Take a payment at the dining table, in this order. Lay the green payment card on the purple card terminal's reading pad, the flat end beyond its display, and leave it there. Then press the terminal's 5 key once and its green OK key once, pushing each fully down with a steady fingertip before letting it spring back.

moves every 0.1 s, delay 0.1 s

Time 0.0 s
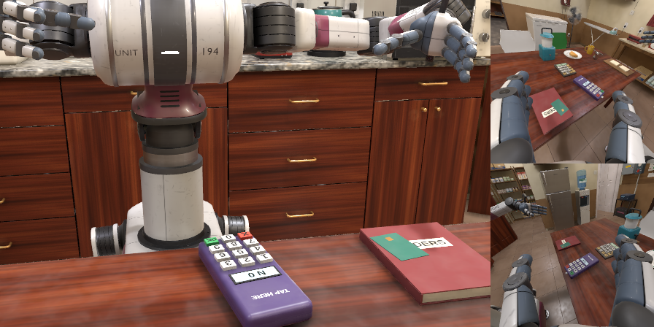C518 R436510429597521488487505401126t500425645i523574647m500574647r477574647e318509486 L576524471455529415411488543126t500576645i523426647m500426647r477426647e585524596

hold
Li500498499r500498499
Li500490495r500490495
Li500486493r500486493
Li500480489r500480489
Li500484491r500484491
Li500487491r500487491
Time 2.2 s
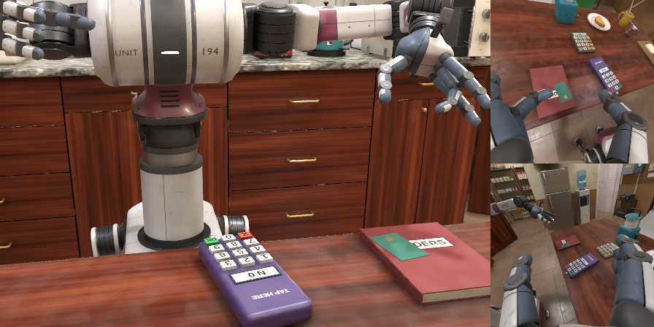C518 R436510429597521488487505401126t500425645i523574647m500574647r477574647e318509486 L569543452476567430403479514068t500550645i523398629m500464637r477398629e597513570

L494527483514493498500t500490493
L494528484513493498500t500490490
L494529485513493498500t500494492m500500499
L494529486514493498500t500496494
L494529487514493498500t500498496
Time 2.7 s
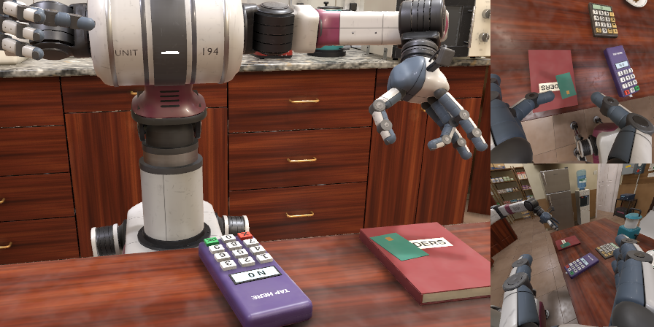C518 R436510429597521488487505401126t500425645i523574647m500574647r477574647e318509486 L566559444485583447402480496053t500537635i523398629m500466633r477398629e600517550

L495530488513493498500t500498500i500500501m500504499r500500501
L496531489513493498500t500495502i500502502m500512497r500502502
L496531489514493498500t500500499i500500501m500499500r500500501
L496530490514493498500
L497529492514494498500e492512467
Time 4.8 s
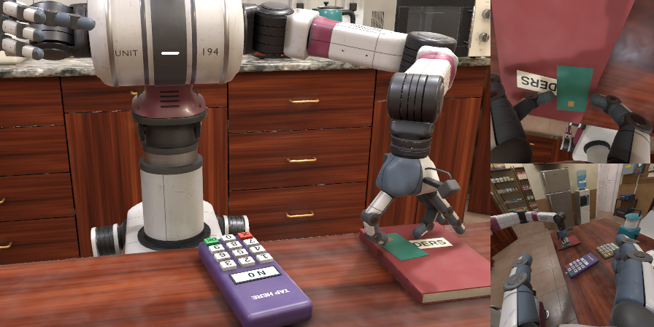C518 R436510429597521488487505401126t500425645i523574647m500574647r477574647e318509486 L563594436500600500407500462052t500536631i523397629m500466633r477397629e591529511

L499506501
L500506500
L500506500
L500506500
L500500500
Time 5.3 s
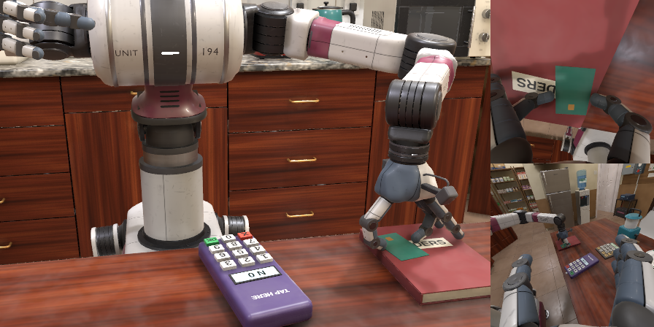C518 R436510429597521488487505401126t500425645i523574647m500574647r477574647e318509486 L563596437500600500407500463052t500535631i523397629m500466633r477397629e591530511

hold
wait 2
L500500500
hold
L500501500t500497499m500501500
L500503500i500502501m500504499r500502501
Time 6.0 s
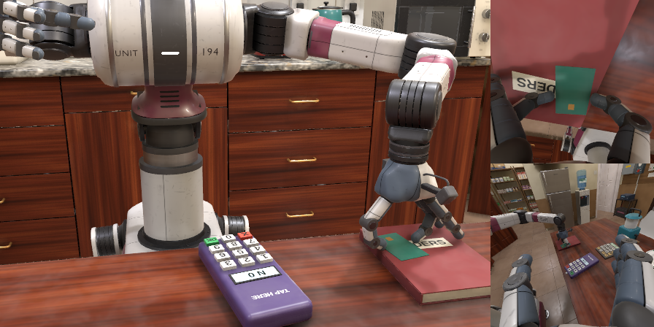C518 R436510429597521488487505401126t500425645i523574647m500574647r477574647e318509486 L563596437500600500407500463052t500536631i523397629m500466633r477397629e591529511

L500505500t500496498i500505504m500506498r500505504
Li500506505r500506505
Lt500497499i500506505r500506505
Lt500496498i500506505m500505498r500506505
Li500506505r500506505
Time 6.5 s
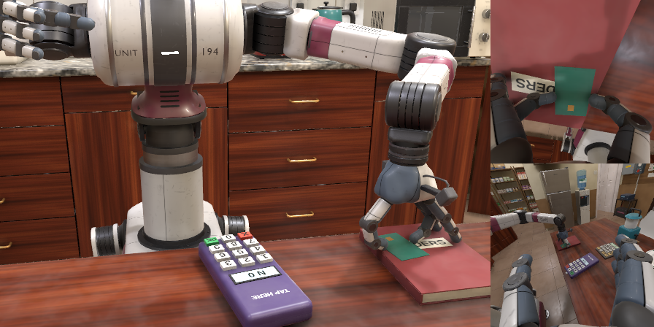C518 R436510429597521488487505401126t500425645i523574647m500574647r477574647e318509486 L563597437500600500407500463046t500533630i523402633m500470631r477402633e591529510

Li500506505r500506505
hold
L499501500499500501500
L499497500499500501500
L498492499500502501500
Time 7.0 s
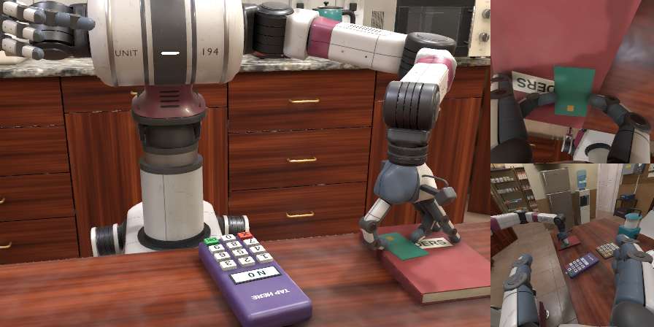C518 R436510429597521488487505401126t500425645i523574647m500574647r477574647e318509486 L563597437502600500407502463046t500533629i523404635m500469631r477404635e591529510

L496485497500505500500
L492481494500510500500
L485479489500515500500
L479480484500518500500
L475483481500519499500e486498477
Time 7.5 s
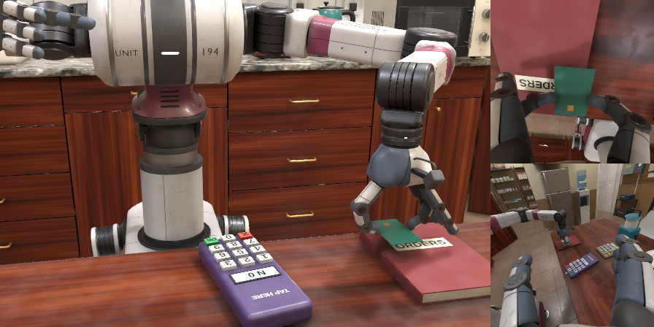C518 R436510429597521488487505401126t500425645i523574647m500574647r477574647e318509486 L558588433502600500402502479046t500533629i523408638m500469631r477408638e590526507

L473487481500519499500
L472491480500519499500
L472492479500519498500
L471494479499520498500
L471496479499520499500e479500476
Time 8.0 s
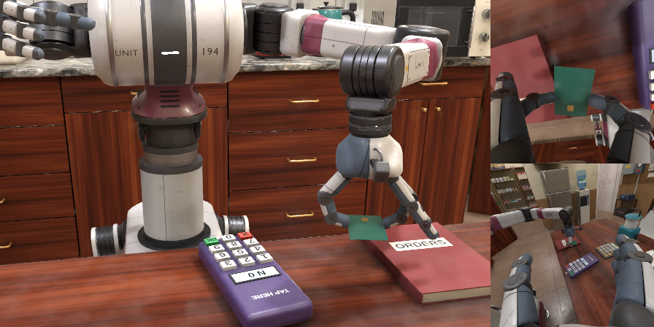C518 R436510429597521488487505401126t500425645i523574647m500574647r477574647e318509486 L544582422504600499401504515046t500533629i523408638m500469631r477408638e581524494

L471498479499519499500e477502477
L471500478499519499500e476501477
L471500478499519499500e475499478
L471502479499519499500e474500480
L471504479499519499500e474500481
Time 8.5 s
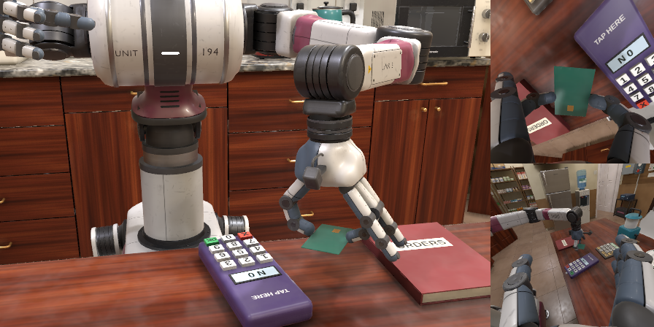C518 R436510429597521488487505401126t500425645i523574647m500574647r477574647e318509486 L527581409505600496415506552046t500533629i523408638m500469631r477408638e566524479

L471506480499519499500e473501482
L472508479499519499500e472503483
L473509480499519500500e473503485
L475511483498519500500e475505488
L480513485498519499500e479506491
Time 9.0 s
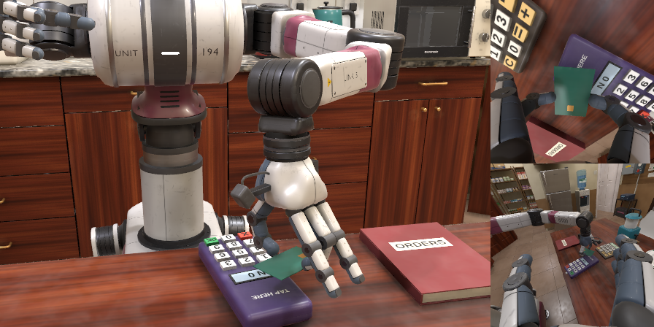C518 R436510429597521488487505401126t500425645i523574647m500574647r477574647e318509486 L513586398505600493438508578046t500533629i523408638m500469631r477408638e552525470

L486514489498519499500
L491514494499518499500
L496509497499513500500
L498505499499508500500
L500503500
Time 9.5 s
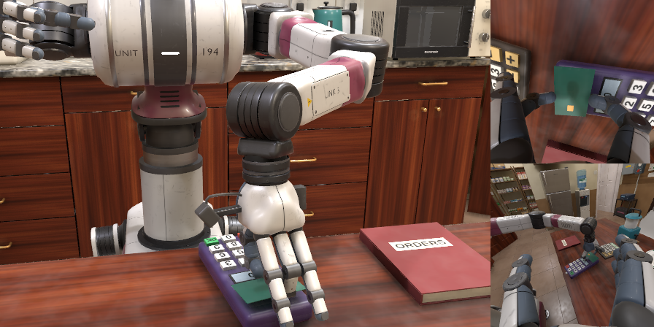C518 R436510429597521488487505401126t500425645i523574647m500574647r477574647e318509486 L508591395504599491461510591046t500533629i523408638m500469631r477408638e547527468

hold
hold
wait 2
L501501501
L502501502
L502501503
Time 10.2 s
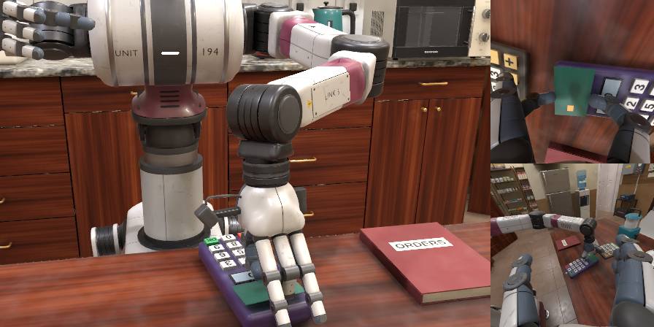C518 R436510429597521488487505401126t500425645i523574647m500574647r477574647e318509486 L508592395504599490462510592046t500533629i523408638m500469631r477408638e548528469

L501501503
L500504501
L500506500
L500506500
L500505500
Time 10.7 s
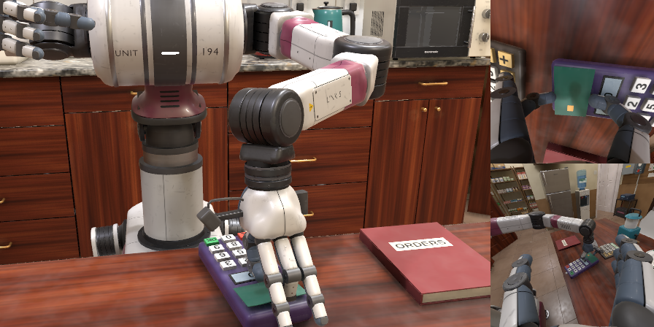C518 R436510429597521488487505401126t500425645i523574647m500574647r477574647e318509486 L509594396504599490462510592046t500533629i523408638m500469631r477408638e549528469

L500500500
Lt500498500
hold
hold
hold
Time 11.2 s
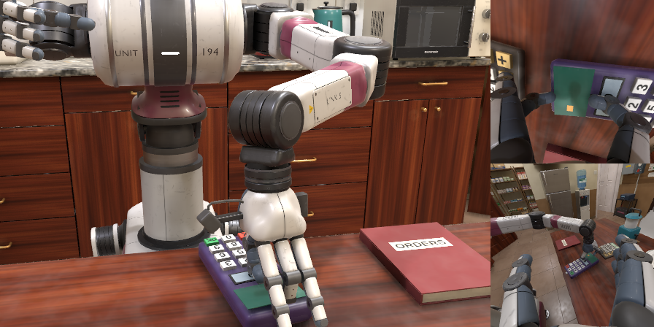C518 R436510429597521488487505401126t500425645i523574647m500574647r477574647e318509486 L509594396504599490462510592046t500533629i523408638m500469631r477408638e549528469

hold
L500499500t500498500m500504498
L500498500t500499500m500501500
L500495500t500501501m500499500
L500492501t500502503m500497502
L499487503497500501500t500503505m500496504
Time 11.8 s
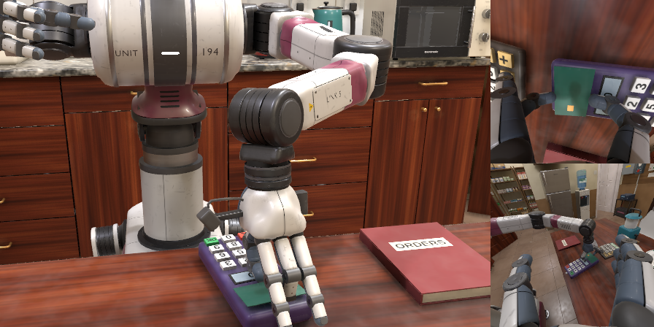C518 R436510429597521488487505401126t500425645i523574647m500574647r477574647e318509486 L509592396504599490462510592047t500533629i523408638m500469631r477408638e549527469

L499483505493500503500t500508512i500495496m500488514r500495496
L499481507489501504500t500517513i500494496m500483514r500494496
L499481510487501505500t500517511i500492493r500495496e531498517
L497483513486501506500t500513505i500493494m500490504r500496496e532501520
L497485515485500506500i500494495r500494494e531502521
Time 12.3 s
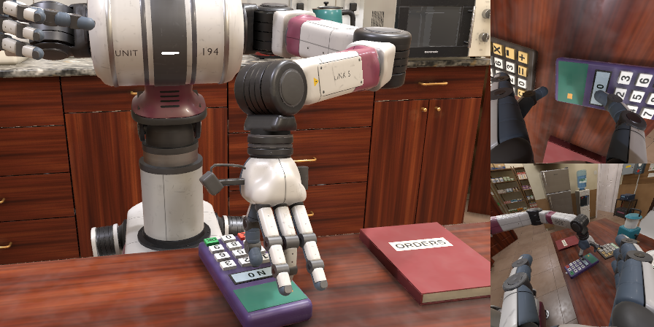C518 R436510429597521488487505401126t500425645i523574647m500574647r477574647e318509486 L508583400498596473462524589082t500550644i523403634m500451646r477404635e563525477

L496486516485500506500r500494495e529502521
L496488517486501506500t500500499i500498498e526504522
L496491518486501506500
L496494520485501506500
L496499519485501506500
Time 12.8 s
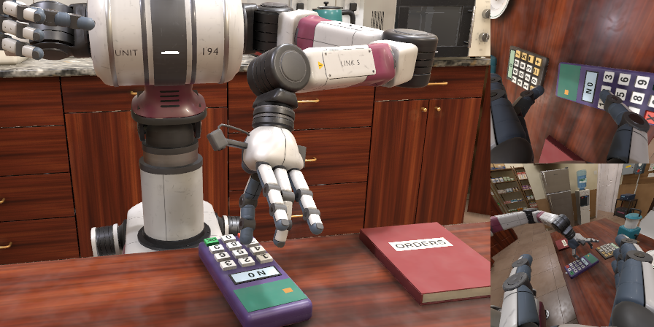C518 R436510429597521488487505401126t500425645i523574647m500574647r477574647e318509486 L505576408488584448459544580089t500554645i523398630m500447647r477397629e576527489

L497502516486501506500
L499504513486501506500
L500505510486500505500
L500505506489500504500
L500503503492501503500
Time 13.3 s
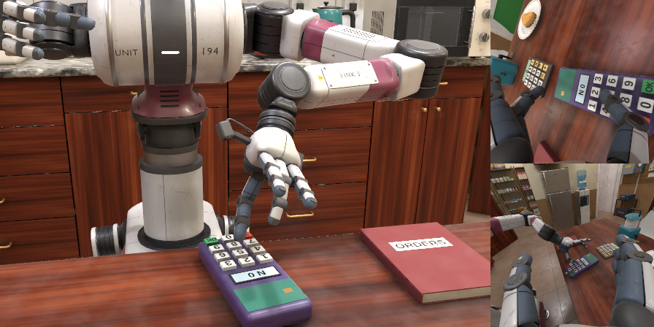C518 R436510429597521488487505401126t500425645i523574647m500574647r477574647e318509486 L504577415481568429455558568090t500554645i523398629m500447647r477397629e583533498

hold
L501501501
hold
hold
L500504500500499500500
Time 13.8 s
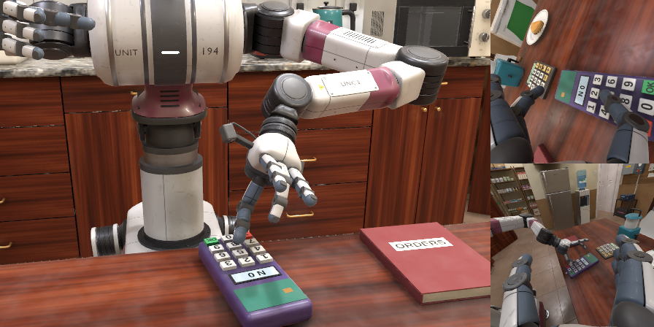C518 R436510429597521488487505401126t500425645i523574647m500574647r477574647e318509486 L504577415479562425455562564090t500554645i523398629m500447647r477397629e584536501

L501507500
L501509500
L501508500
L499507500
L499507500
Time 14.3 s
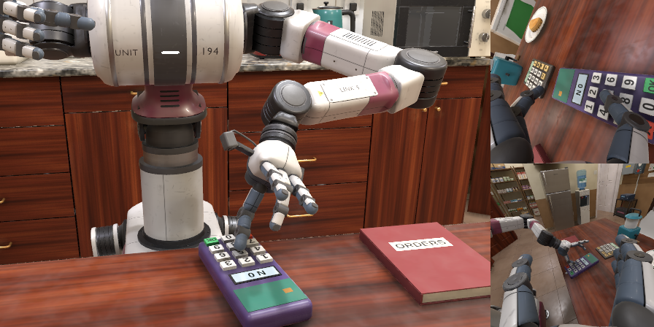C518 R436510429597521488487505401126t500425645i523574647m500574647r477574647e318509486 L504581415479562424454562563089t500554645i523398629m500447647r477397629e584538501

L500505500
Lt500503500
L501504499t500504500
Lt500505500
Lt500506500
Lt500507500
Lt500508500
hold
L501502499t500509500
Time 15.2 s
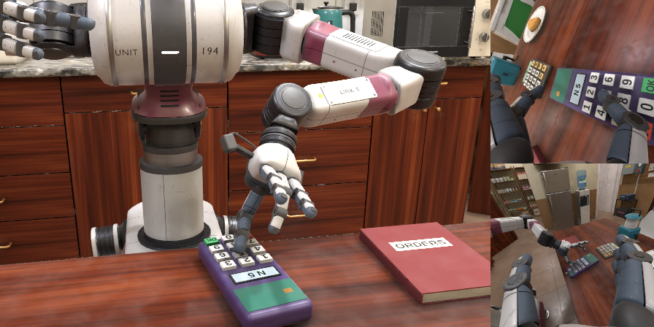C518 R436510429597521488487505401126t500425645i523574647m500574647r477574647e318509486 L504582416478562425453561564087t500551645i523398629m500447647r477397629e584538502

L501496499t500509500
L499490500t500509500
L494485505499500500500t500508499
L489485509500501501500t500504499
L485491513501501502500t500497500
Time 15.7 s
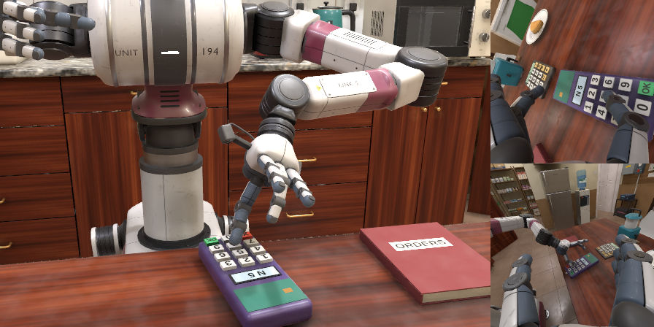C518 R436510429597521488487505401126t500425645i523574647m500574647r477574647e318509486 L502576417478562425454561564095t500560645i523398629m500447647r477397629e584536501

L481498516501502503500t500495500
L481505516502502504500e496511498
L483510514502502504500t500497500
L489511508501502503500
L495509503
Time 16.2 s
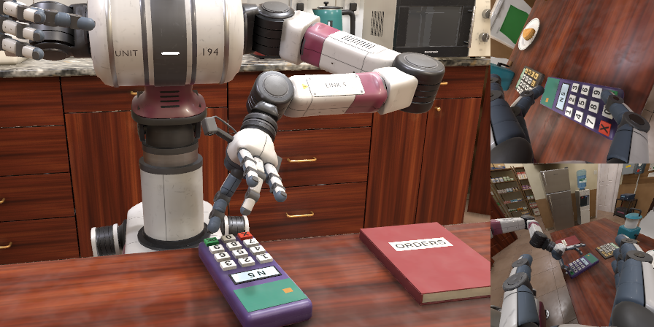C518 R436510429597521488487505401126t500425645i523574647m500574647r477574647e318509486 L493578424472562427452557567091t500556645i523398629m500447647r477397629e582539500

L499509501501500501500
L500509501
L500508500
L500508500
hold
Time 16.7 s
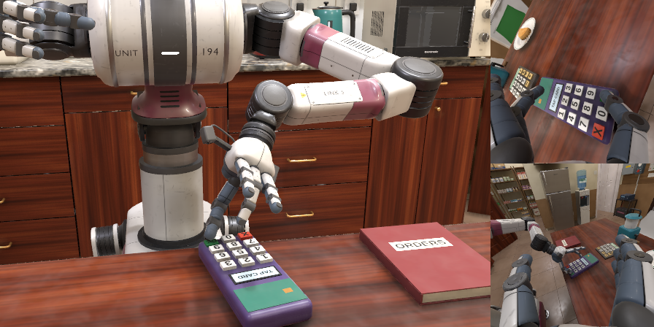C518 R436510429597521488487505401126t500425645i523574647m500574647r477574647e318509486 L493582425471562427451556567089t500554645i523398629m500447647r477397629e582542500

L501505499
hold
Lt500503500
Lt500504500
Lt500505500
hold
Lt500506500
L501503499t500510500m500496500
L501499499t500517500m500488500
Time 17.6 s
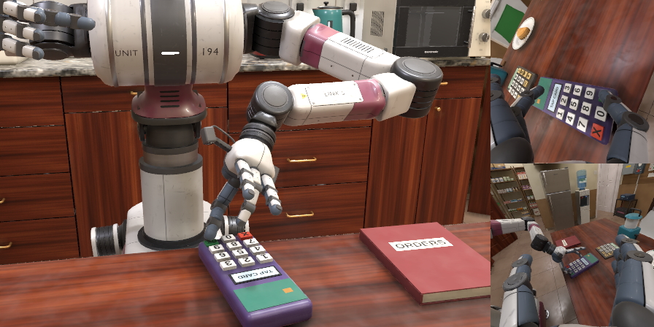C518 R436510429597521488487505401126t500425645i523574647m500574647r477574647e318509486 L493582425471563428451555568089t500553645i523398629m500447647r477397629e582542500

L501493499t500528497m500483500
L501486501t500528496
L502480502t500519496
L504472503t500503499
L507466506t500495502
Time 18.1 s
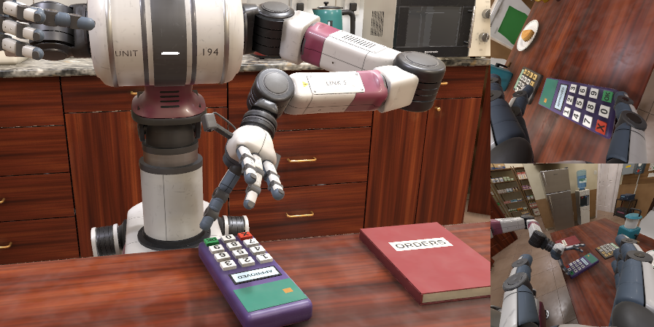C518 R436510429597521488487505401126t500425645i523574647m500574647r477574647e318509486 L493575425471563428451556567126t500579643i523398629m500430647r477397629e583539500

L511466509t500494502
L515469512
L516473513
L515479513
L512486509t500499500
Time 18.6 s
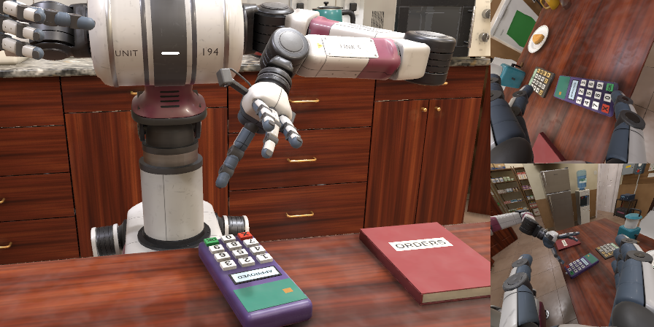C518 R436510429597521488487505401126t500425645i523574647m500574647r477574647e318509486 L501558432471563427451556567126t500573645i523398629m500430647r477397629e590526507

L508492505
hold
L501499501
hold
hold
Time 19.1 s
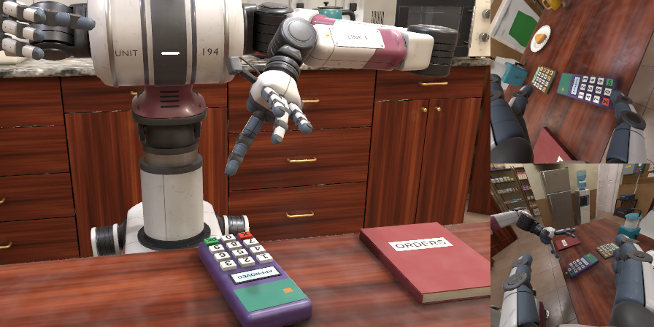C518 R436510429597521488487505401126t500425645i523574647m500574647r477574647e318509486 L503556433471563427452556567125t500572645i523398629m500430647r477397629e591525510

hold
hold
hold
hold
hold
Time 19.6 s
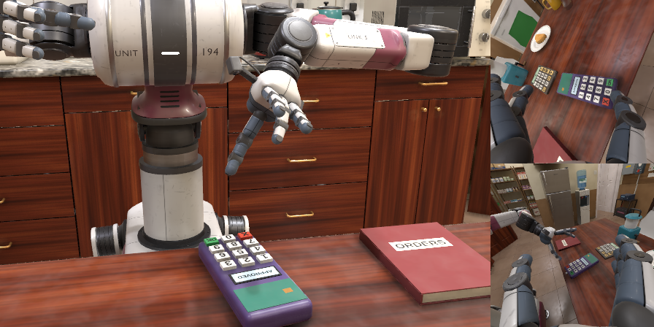C518 R436510429597521488487505401126t500425645i523574647m500574647r477574647e318509486 L503556433471563427452556567125t500572645i523398629m500430647r477397629e591525510

hold
hold
hold
hold
hold
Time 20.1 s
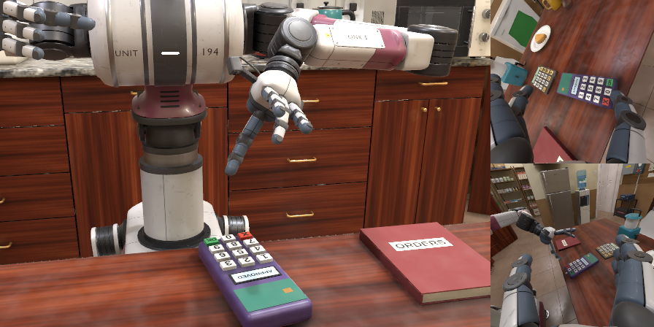C518 R436510429597521488487505401126t500425645i523574647m500574647r477574647e318509486 L503556433471563427452556567125t500572645i523398629m500430647r477397629e591525510

done
